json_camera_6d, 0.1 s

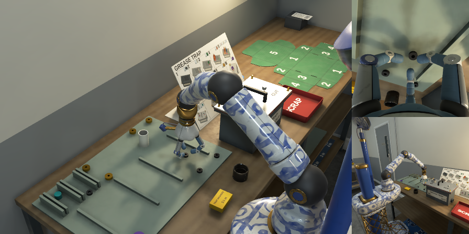R 41 139 1555, 0 81 59, 60 -47 64, 31, tips 0 -24 133, 20 12 132, -20 12 132. Base. Camera 1057, -1 -81 -59
{"arm": {"position": [0.041, 0.139, 1.555], "rotation": [-0.799, -0.354, 0.486, 0.601, -0.473, 0.644], "gripper": 0.031, "thumb": [0.000, -0.024, 0.133], "index": [0.020, 0.012, 0.132], "middle": [-0.020, 0.012, 0.132]}, "base": [0.000, 0.000, 0.000]}

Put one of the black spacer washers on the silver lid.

{"arm": {"position": [0.040, 0.142, 1.560], "rotation": [-0.795, -0.357, 0.490, 0.606, -0.471, 0.641], "gripper": 0.032, "thumb": [0.000, -0.024, 0.133], "index": [0.020, 0.012, 0.132], "middle": [-0.020, 0.012, 0.132]}, "base": [0.000, 0.000, 0.000]}
